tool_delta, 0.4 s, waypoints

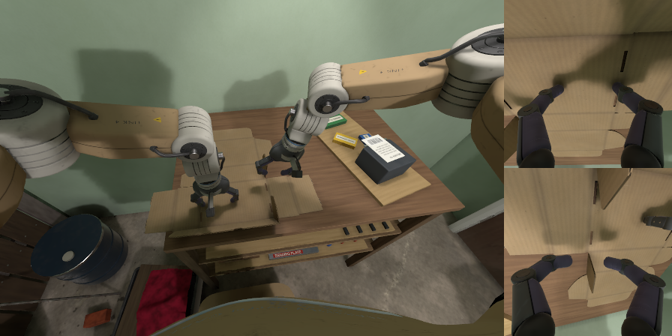R 67 477 367, -24 97 9, -96 -22 -16, 44, tips 0 -30 130, 0 30 130. L -106 522 295, -2 99 14, -99 1 -14, 76, tips 0 46 146, 0 -46 146. Base. Head -9 50. Camera 540, 0 77 64, 100 0 0

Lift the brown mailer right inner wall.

R540411504510513502499t500501500i500501500 L503499510500500500506t500498501i500493502 B500500500 E501500
